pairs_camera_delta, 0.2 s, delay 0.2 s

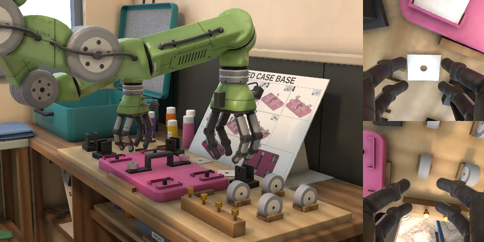R 107 68 1081, 0 98 19, 70 14 -70, 34, tips 18 -25 147, 18 25 147, -18 24 146, -18 -24 146. L -140 69 1512, 0 98 18, -62 14 -78, 44, tips 19 30 146, 18 -30 147, -18 -29 146, -18 30 147. Base. Camera 404, 0 -98 -19

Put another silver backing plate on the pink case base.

R: grip=-1 thumb thumb_x=+0 thumb_y=+0 thumb_z=+0 index index_x=+0 index_y=+0 index_z=+0 middle middle_x=+0 middle_y=+0 middle_z=+0 ring ring_x=+0 ring_y=+0 ring_z=+0 | L: position x=+0 y=+18 z=+3 rotation rx=+0.2 ry=+0.0 rz=-0.1 grip=-1 thumb thumb_x=+0 thumb_y=-1 thumb_z=+0 index index_x=+0 index_y=+0 index_z=+0 middle middle_x=+0 middle_y=+1 middle_z=+0 ring ring_x=+0 ring_y=+0 ring_z=+0 | base forward=+0 left=+0 turn_left=+0.0
